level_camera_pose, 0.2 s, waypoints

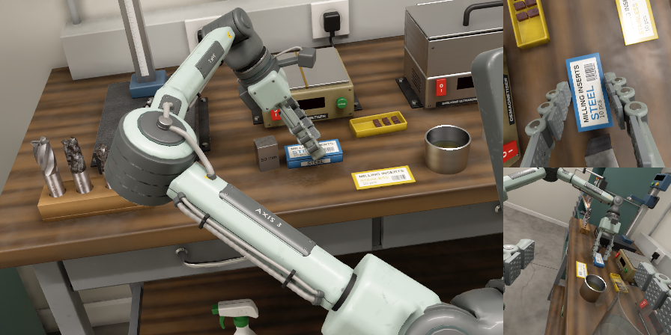R 434 407 748, -100 7 5, 3 -19 98, 116. L 38 589 899, 47 88 4, 8 0 -100, 44. Camera 627, -6 58 82, 99 11 0
R609602437400507505503481598116 L510647475547588504508500400044

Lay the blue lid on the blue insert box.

L510647475547588504508500400054
